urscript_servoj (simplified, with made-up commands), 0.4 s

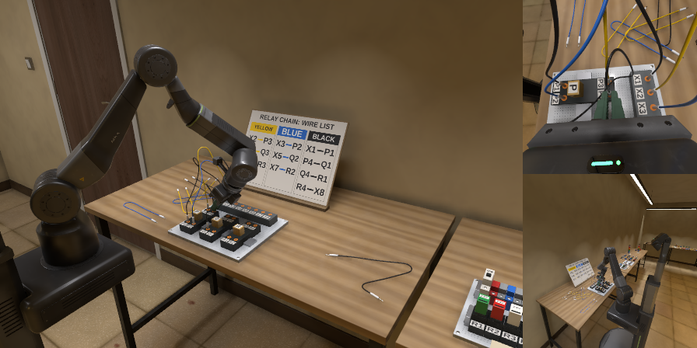R joints 31 51 81 34 73 -139, 473 -172 59, 0 62 -78, 100 0 0, 5. Torso joints 473. Base. Camera -372 -1022 677, 73 56 -39, 59 -80 -5
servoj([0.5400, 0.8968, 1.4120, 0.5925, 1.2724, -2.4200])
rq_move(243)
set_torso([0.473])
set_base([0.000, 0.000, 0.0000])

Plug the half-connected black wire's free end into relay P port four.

servoj([0.5324, 0.8974, 1.4217, 0.5859, 1.2495, -2.4155])
rq_move(255)
set_torso([0.472])
set_base([0.000, 0.000, 0.0001])
